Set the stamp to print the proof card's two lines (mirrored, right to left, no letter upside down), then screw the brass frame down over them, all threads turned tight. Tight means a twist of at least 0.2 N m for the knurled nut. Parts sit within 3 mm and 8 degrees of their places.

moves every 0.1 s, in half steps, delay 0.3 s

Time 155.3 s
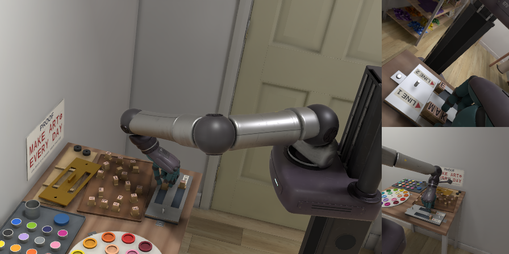C530 R515742577501600500599499486010t516530624i515566626m506544564r490542558l478541552e538656516

R441476399500458503500m500501504l501498503e539494446
R428488380499450502500t500499500r500500502l501499503e539508446
R426498373499446502500m500500502r500500502
R435506385499450502500m500500502
R447512404499460502500r500500502l500500501
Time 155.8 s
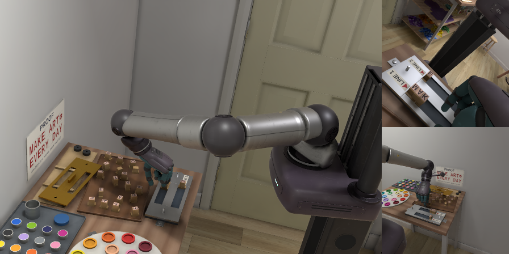C530 R508735565501600501600499505012t515529624i515566626m506544571r490539563l479539557e542652510

R465514438499474502500r500501501
R481514465m500500501r500501501
R493510487499494502500
hold
R500500500500498500500
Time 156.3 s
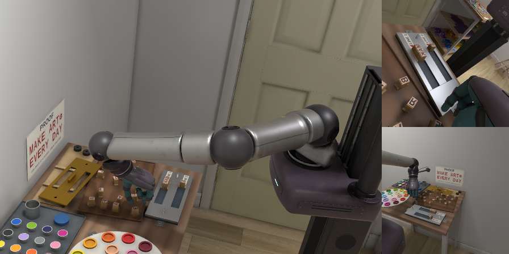C530 R496737545500600500594500533013t515528624i515566626m507544574r490540566l479539559e547655503

hold
hold
hold
R505508504
R505518504
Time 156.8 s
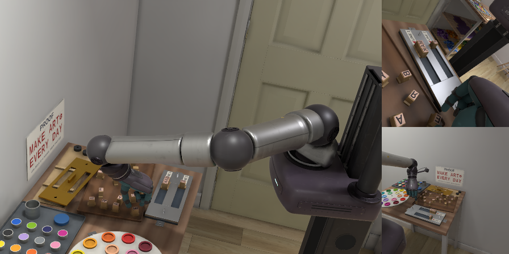C530 R495738543500600500594500535012t515528624i515566626m507544574r490540566l479539559e547656502

R505526504500498500500
R503526502
R503520502
R502514501t500505500i500494500
hold
R502504501i500493500
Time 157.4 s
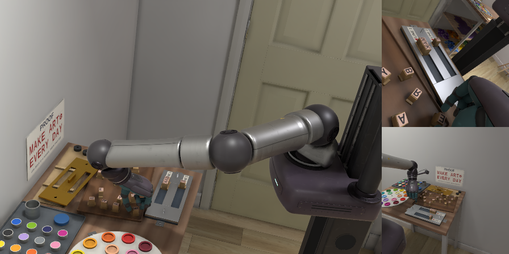C530 R495742544500600501593499536012t515528624i515566626m507544574r490540566l479539559e547658503

Rt500504500i501493500
Rt500503499i501495498
Rt501507498i502492497m500500497r500500497l501501498
R502496501i501494497
R502484501t501510498i501492498m500500497r500500497l501500497
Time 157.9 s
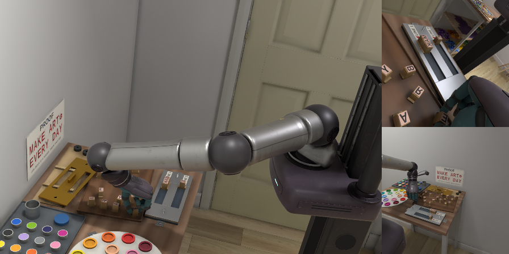C530 R495743544500600501593500536006t515531625i516560627m507544574r490540566l479539559e547659503

R502472504499496502500t501509498m500500497r500500497l500500498e508488493
R506456509499482502500m500500497l500500498e519480482
R512450517500462500500m500500497r500500497l500500498e530474470
R519456527500434500500e552472452
R525468537500412500500m500500497r500501498l500501498e569474440
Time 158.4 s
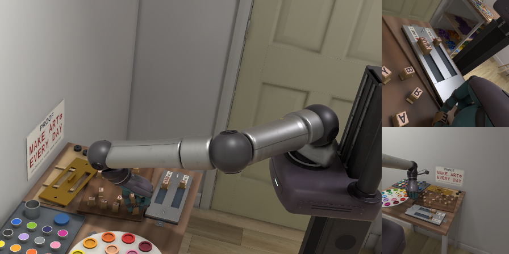C530 R495741544500600500593500537005t515532624i516560626m507544570r490540562l479539556e547658502

R530484543500394500500e585476432
R531492549501384498500e594472433
R534496551503378500500t501508498m500500498r500501498l500501499e594462443
R534498551503378500500e586448457
R534498551502378501500e570426478
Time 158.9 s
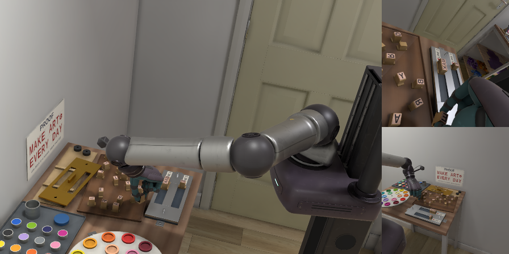C530 R499734550500600499562501579005t515532624i516560626m507544566r490541559l479540553e558653493

R534498551502378501500
R534500551502378501500
R535500552502378501500
R534498551503386502500
R530494546503394502500e423330726
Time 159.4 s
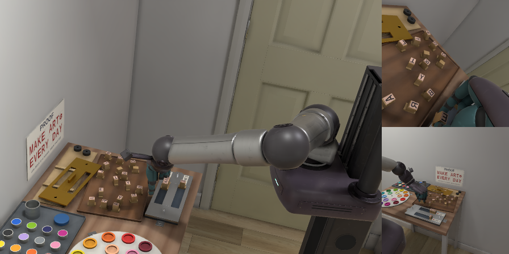C530 R505734558501600499490501599005t515532624i516560626m507544564r490542557l478541552e573640486

R525494539502400504500e434376731
R523496533499400504500e447418721
R519504527498410503500e454454692
R516516522496430502500e457486641
R512526514496454502500
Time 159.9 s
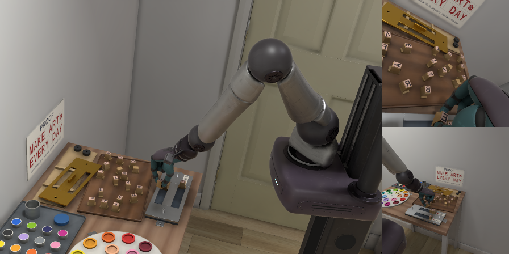C530 R512735570502600502418501557005t515532624i516560626m507544564r490542557l478541552e561606520

R508530509497476500500
R506526505
hold
hold
R502502501
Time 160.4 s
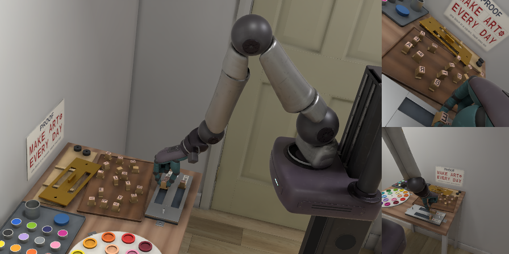C530 R514739573500600500402500520005t515532624i516560626m507544564r490542557l478541552e553603547

hold
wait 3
R503500502500502503500
R504502505501504506500
R504506505
R504510505
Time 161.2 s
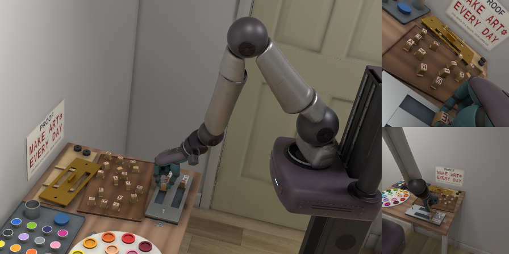C530 R514740573500600500402500520005t515532624i516560626m507544564r490542557l478541552e551605548

R502510504
R502510504
hold
R502504501
R502502501
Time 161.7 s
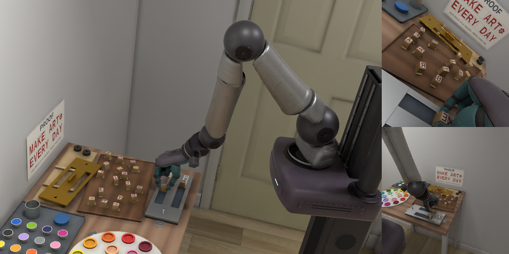C530 R514742574498600501402498521005t515532624i516560626m507544564r490542557l478541552e549607546

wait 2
Rt501506498i501494498
R502498501t500502499i500498499
R502496501t500499500i500501500
R502494501t500497500i500503500
R502486501t500495500i499505500
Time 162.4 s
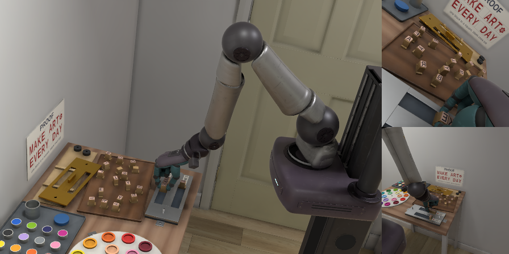C530 R514743574498600501402498521005t515532624i516560626m507544564r490542557l478541552e548608547

R502476501500498500500t500495500i499506500m500499504r500500503l500499503
R494464505500494500500t500499500i499504500m500500504r500499504
R480458513500484500500i500501500m500500503r500499503
R453464525500468500500m500500502r500498504l500500502
R431476538498452499500m499500502
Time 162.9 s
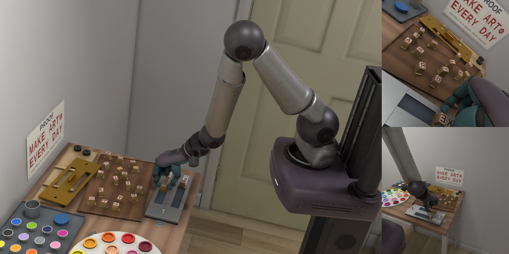C530 R514741574498600501402498521013t515527624i515565626m507544565r490542558l478541553e549606547

R416486544500442497500m499500502r500499503l500500502
R414492547498438499500m500500502r500500502
R414494550500438500500m500500502r500501502l501499503
R411496550502436501500m500500502e479540587
R410500552502436501500m500500502e461554548
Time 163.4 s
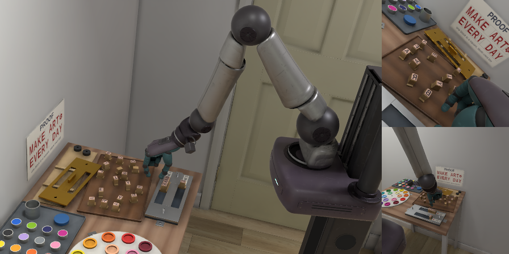C530 R506735577499600500400499502013t515528624i515567626m506544569r490539564l478540556e553601562

R415506546501438498500m500500502e449564521
R427514540500442497500m500500502
R447518530500456497500m500500502
R470516520501472498500
R488512509
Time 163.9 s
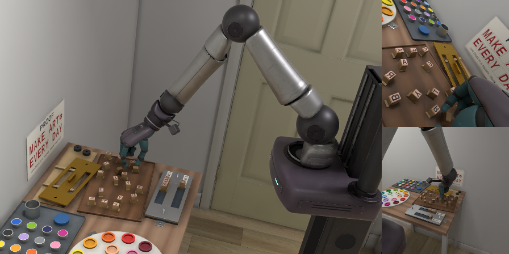C530 R487735587498600500409498459012t515528624i515567626m506543572r490540566l479539559e549609579

hold
hold
hold
hold
hold
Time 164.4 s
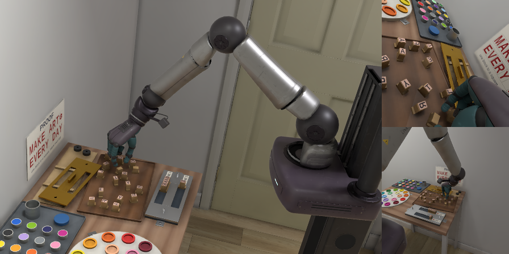C530 R479738592500600500421500438012t515528624i515566626m506543574r490540566l479539559e543617581

hold
R501498498
hold
hold
R501498498
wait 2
R501508498
R501518496
R501526496
R500526497
R500520500
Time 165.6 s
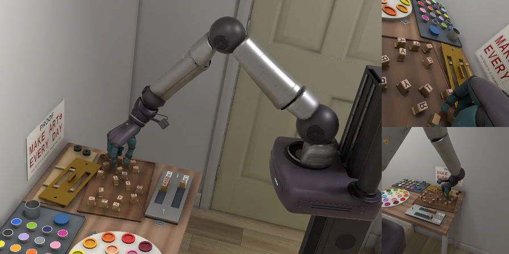C530 R478739592500600500421500438012t515528624i515566626m506543574r490540566l479539559e543617581

R502514501t500505500i501493500
hold
R503504500t500505500i501492499
Rt500502500i500496499
Rt500504499i500494498m500500499
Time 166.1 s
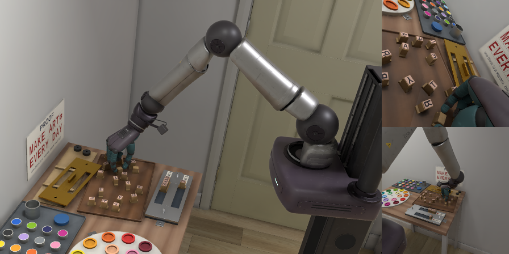C530 R478743592500600500421500438008t515530624i516563626m506543574r490540566l479539559e541620582

Rt501508497i501492497m500500497r500500497l500500497
R501496498
R501486498t500509498m500500497r500500497l501500497
R503470500t500508498m500500497r500500497l501501498
R512454494500506500500m500500497r500500497l501501498
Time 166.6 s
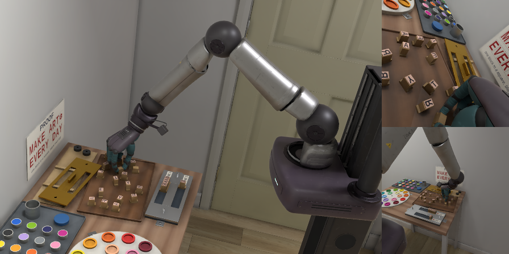C530 R478744591500600500421500438005t515531624i516559625m506543572r490540564l479539558e541621582

R523444487500516500500
R549452469499534502500i501492498m500500497r500501497l500500498
R571466456499550502500
R589482447500560500500e564428496
R594494446501560498500t501508498m500501498r499501499l500501499e549440475
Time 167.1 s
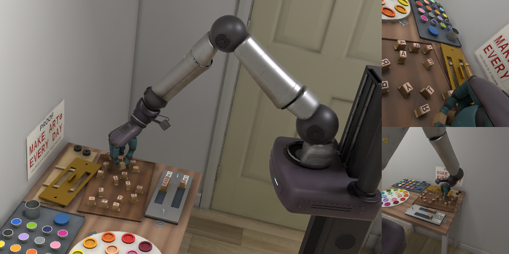C530 R479738591500600500420500441005t515532624i516559625m507544569r491540561l479540555e543616580

R595500445501560496500e529456429
R597502443500562497500e513468374
R598500441500568497500e512478346
R593500448500564500500e516486351
R580502458502556501500e516496371
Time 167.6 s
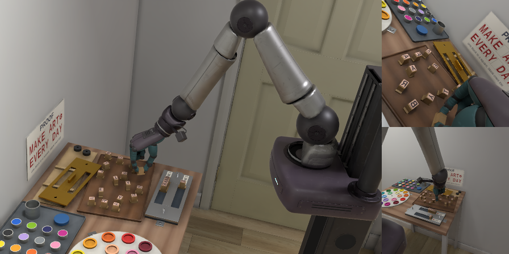C530 R497734579500600500402500479005t515532624i516559626m507545565r490542558l479541552e554602575

R555512474502540501500e503510407
R531526486
R512532497
R504534501
R502524501
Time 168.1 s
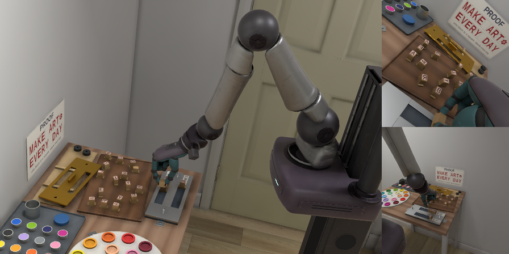C530 R513735570500600500401500517005t515532624i516559626m507545565r490542558l479541552e556599548

hold
hold
hold
hold
hold
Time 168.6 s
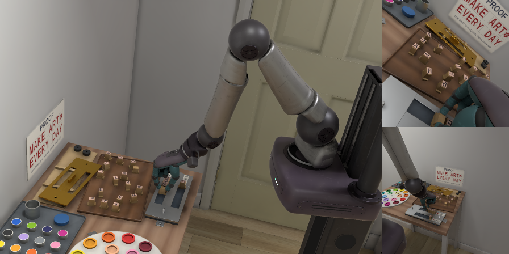C530 R514740569500600500402500519005t515532624i516559626m507545565r490542558l479541552e551605544

hold
R502498504
hold
hold
R502500501
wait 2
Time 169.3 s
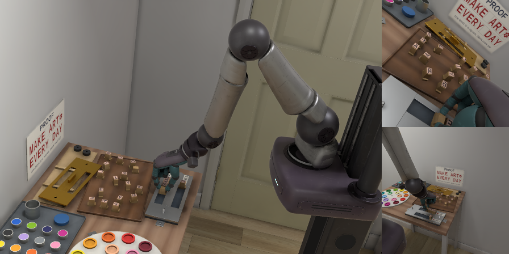C530 R514740570500600500402500519005t515532624i516559626m507545565r490542558l479541552e551605544

R501496506500502500500
R500494510500504500500
R500498510
R501504508
R501508506
R502508504
R502508504
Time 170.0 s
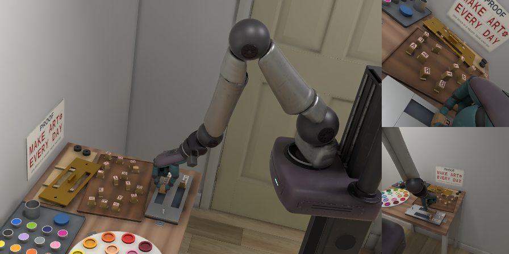C530 R513740571500600500402500521005t515532624i516559626m507545565r490542558l479541552e551604544

Rt501509498i501495499r500501499
R500506503
hold
hold
hold
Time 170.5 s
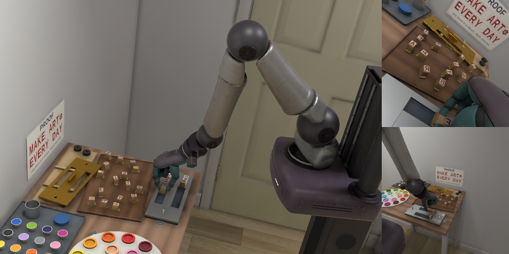C530 R514741571500600500402500521006t516530625i516557625m507545565r490542558l479541552e550606545

R499500502t500508498i500497499
Rt500503500i500499500
R499498502t500499500i500501500
R500496503t500497500i500503500
R500490503t500497499i500505500
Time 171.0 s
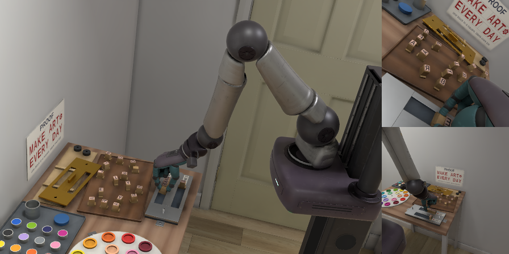C530 R514741571501600500402500521007t516529625i516557625m507545565r490542557l479541552e550606545

R498480499
R484470485i499504500r500500501
R462464468500498500500t500502500i499503500m500500502r500500502l500500503
R430470444500494500500t499503500m500497505r500497504l500499503
R404480424500492500500t499503500m500498505r500497504
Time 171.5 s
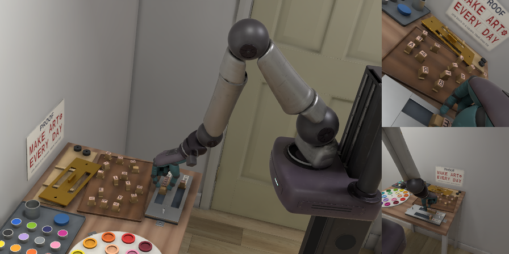C530 R513740571500600500402500521013t516525625i516561625m507545565r490542557l479541552e551605545

R387490408500490500500m500500503r500498504l500500502
R381498402499488502500t500501500m500500502r500500502l500500502
R393506410499490502500t500501500m500500502r500500502
R412512427499492502500m500500502r500500502l500500502
R442514451m499500502
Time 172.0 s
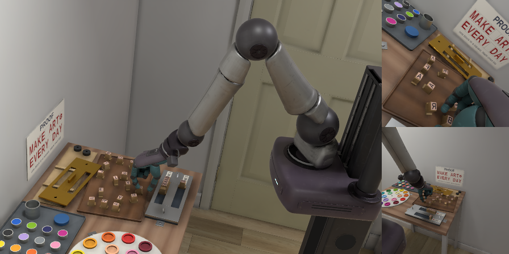C530 R499735560501600500401501517011t515528624i516565626m507543570r490539562l478540556e555602540

R468512473m499500502
Rm500501502r500501501l501499502
hold
Rm500501501l501499501
R500500503500498500500
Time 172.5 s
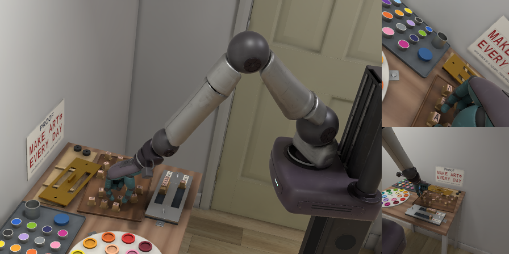C530 R482738546500600500401500512010t515529624i516565626m506542573r490539565l478540558e551609534

hold
hold
R502498501
R502502501
R502510501
R502518501502498501500
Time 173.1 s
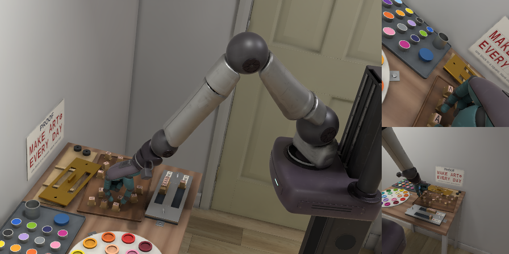C530 R481738546500600500401500511011t515529624i516565626m506544574r490540566l479539560e550609534

R502522501
R502520501
R502514501
R502508501t500505500i500495500
R502506501
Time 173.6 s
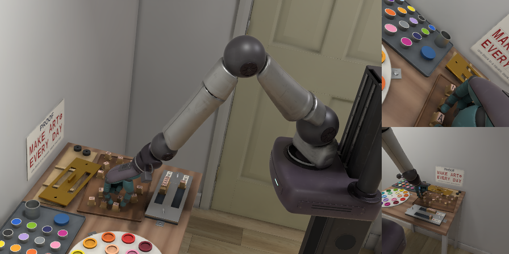C530 R481741546500600501401500510011t515529624i516565626m506544574r490540566l479539560e549611533

Rt500505500i500494500
Rt500502499i500498499
Rt500506498i501494498m500500498r500500499l500500498
Rt500508497i501493497m500500497r500500497
R502492501i501493498m500500497l501500497
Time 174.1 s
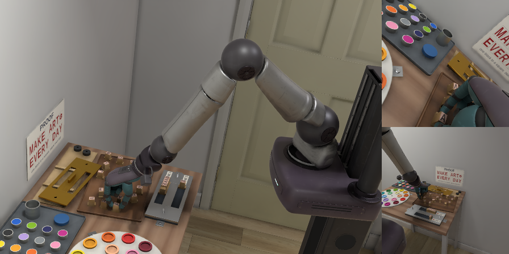C530 R481743546500600501401500510006t515532625i515561626m506544574r490540566l479539560e548613533

R503478502t501507498m500500497r500500497
R511462509499502502500m500500497r500500497l501500498
R527450518m500500497r500500497l500500498
R549450535500504500500
R573462549500506500500m500500497r500501498l500500498
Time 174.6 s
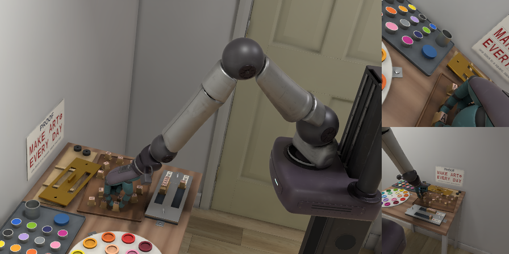C530 R481741546500600501401500510005t515533624i516560625m506544570r490540562l479539556e548612533

R593478563498508499500
R605490570498508499500m500500497r500501498l500501498e526468522
R606498572498508499500e517476523
R603502569500508500500e511484521
R589510558500508500500r499501499l500501499
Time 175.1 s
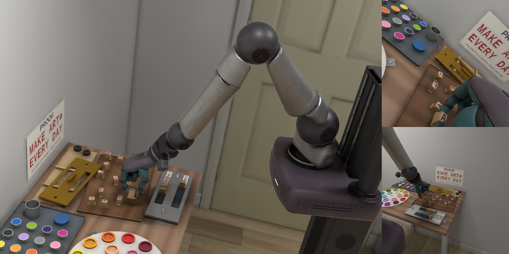C530 R493734554499600500401499514005t515533624i516560625m506544566r490541559l479539554e555603537

R566522545
R544530528
R523532515
R511524506
hold
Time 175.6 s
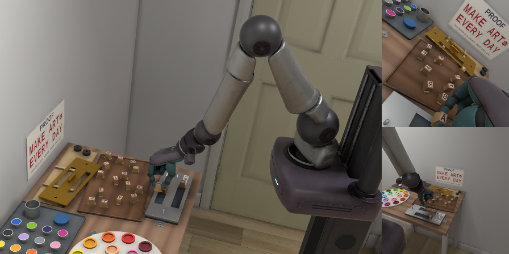C530 R510735565499600500402499519005t515533624i516560625m507544565r490542557l478541552e557600541

R502506501
hold
hold
hold
R503500502502502501500
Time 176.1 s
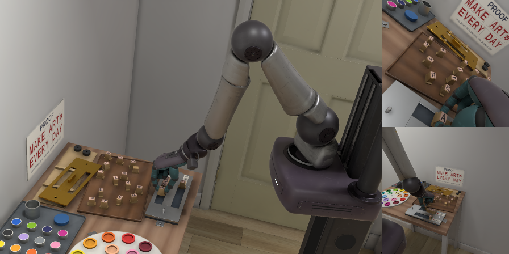C530 R513739567500600500402500519005t515533624i516560625m507544565r490542557l478541552e553604541

R504502505
R504506505503502502500
R502510504502502501500
R502510504
R502508504
R502506504
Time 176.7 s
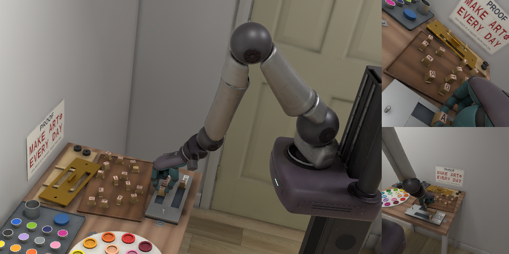C530 R513740567499600501402499520005t515533624i516560625m507544565r490542557l478541552e552605540

hold
R502502501
hold
hold
Rt501503499i501496499
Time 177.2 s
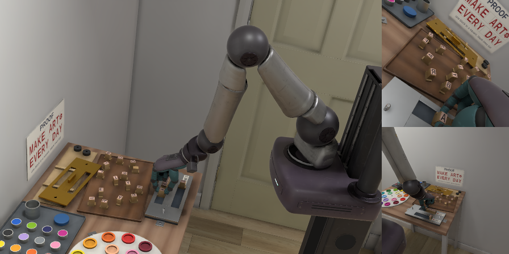C530 R513742568499600501402499521005t515533624i516560625m507544565r490542557l478541552e550607539

R502498501t500499500i500499500
R502496501t500498500i500502500
R502494501t500497500i499504500
R502488501
R500478503i499503500m500500502r500500501l500500501
R491468508499498502500i500502500m500501504r500498503
R478462516500496500500t500499500m500500504r500499506l501498505
R448468531498490499500m500501504l501498505
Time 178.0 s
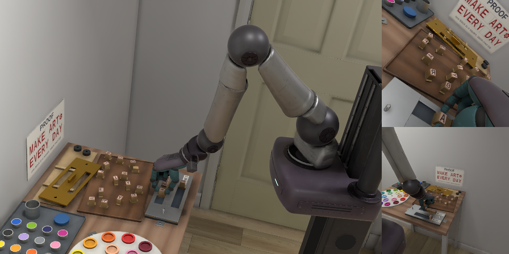C530 R513741567499600501402499521010t515529624i515564625m507544565r490542557l478541552e551606539

R419478546498484499500m500500502r500500504l500500503
R391490563498478499500m500500502l500500502
R378496570498476499500m500500502r500500502l500500502
R385504568498478499500e474528626
R405510558500482500500m500500502r500500501e476534610
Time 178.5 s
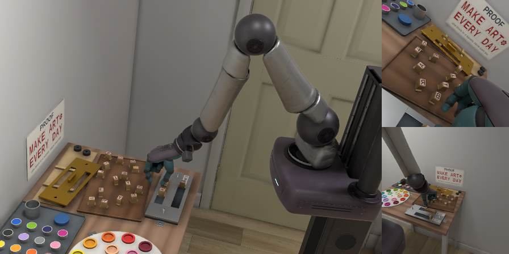C530 R506735571499600501401499516012t515528624i515566626m507545570r490540564l479539557e554601548

R437512540e481530574
R466512522e486522545
R486508509499496502500m499499501e491514518
Re494508505
Rm500500501
